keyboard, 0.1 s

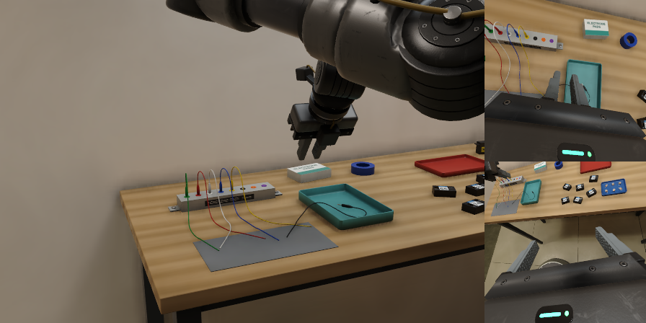R 634 155 673, -44 65 62, 85 7 53, 110. L 123 260 935, -16 78 60, 97 0 25, 20. Camera 391, -1 28 96, 100 2 0

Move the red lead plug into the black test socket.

L> a6 w14 x3
